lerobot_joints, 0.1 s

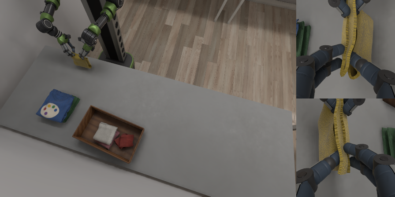R joints -16 -17 108 27 -95 -2, 382 -27 929, 46 53 -71, 84 0 54, 1, tips 0 -10 147, 12 5 148, -12 10 147. L joints -9 -18 109 26 -98 -8, 381 60 929, 46 -53 -72, -84 0 -54, 3, tips 0 10 147, 12 -9 148, -12 -10 147. Torso joints 788. Base. Camera 887 732 1835, -33 -9 -94, -28 96 1
{"right_j1.pos": -16.1, "right_j2.pos": -17.1, "right_j3.pos": 107.8, "right_j4.pos": 26.6, "right_j5.pos": -94.6, "right_j6.pos": -1.9, "right_grip.pos": 1, "right_thumb_x.pos": 0.0, "right_thumb_y.pos": -10.2, "right_thumb_z.pos": 146.9, "right_index_x.pos": 11.5, "right_index_y.pos": 5.3, "right_index_z.pos": 147.9, "right_middle_x.pos": -11.5, "right_middle_y.pos": 10.5, "right_middle_z.pos": 147.1, "left_j1.pos": -9.4, "left_j2.pos": -18.2, "left_j3.pos": 108.8, "left_j4.pos": 25.8, "left_j5.pos": -97.5, "left_j6.pos": -8.0, "left_grip.pos": 2, "left_thumb_x.pos": 0.0, "left_thumb_y.pos": 10.1, "left_thumb_z.pos": 146.9, "left_index_x.pos": 11.5, "left_index_y.pos": -9.4, "left_index_z.pos": 147.8, "left_middle_x.pos": -11.5, "left_middle_y.pos": -10.4, "left_middle_z.pos": 147.2, "t1.pos": 787.6, "forward.pos": 0.0, "left.pos": 0.0, "turn_left.pos": 0.0}

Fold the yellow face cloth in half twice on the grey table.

{"right_j1.pos": -16.9, "right_j2.pos": -19.4, "right_j3.pos": 111.9, "right_j4.pos": 26.0, "right_j5.pos": -93.9, "right_j6.pos": -1.4, "right_grip.pos": 0, "right_thumb_x.pos": 0.0, "right_thumb_y.pos": 4.8, "right_thumb_z.pos": 140.1, "right_index_x.pos": 11.5, "right_index_y.pos": -6.9, "right_index_z.pos": 142.4, "right_middle_x.pos": -11.5, "right_middle_y.pos": 1.7, "right_middle_z.pos": 144.0, "left_j1.pos": -9.7, "left_j2.pos": -20.3, "left_j3.pos": 112.7, "left_j4.pos": 25.5, "left_j5.pos": -97.1, "left_j6.pos": -7.8, "left_grip.pos": 0, "left_thumb_x.pos": 0.0, "left_thumb_y.pos": -5.3, "left_thumb_z.pos": 139.8, "left_index_x.pos": 11.5, "left_index_y.pos": 3.3, "left_index_z.pos": 142.3, "left_middle_x.pos": -11.5, "left_middle_y.pos": -0.6, "left_middle_z.pos": 143.7, "t1.pos": 787.6, "forward.pos": 0.0, "left.pos": 0.0, "turn_left.pos": 0.0}
